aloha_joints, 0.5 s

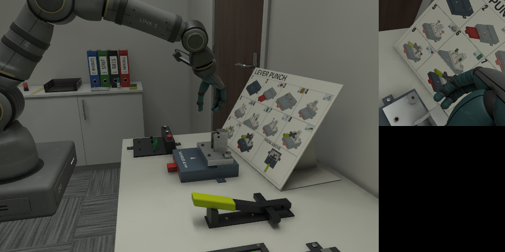R joints -6 28 -4 82 23 48 -26, 572 89 183, -21 10 -97, 93 33 -17, 36, tips 13 15 104, 20 64 105, 5 64 105. Torso joints 502. Base. Camera 365 -678 385, 18 93 -31, 98 -20 -1
[-0.096, 0.497, -0.065, 1.426, 0.406, 0.830, -0.450, 0.45, 0.013, 0.015, 0.104, 0.020, 0.064, 0.105, 0.005, 0.064, 0.105, 0.502, 0.000, 0.000, 0.000]

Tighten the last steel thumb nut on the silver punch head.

[0.126, 0.625, 0.060, 1.240, 0.490, 1.034, -0.993, 0.45, 0.013, 0.015, 0.105, 0.020, 0.064, 0.105, 0.005, 0.064, 0.105, 0.502, 0.000, 0.000, 0.000]
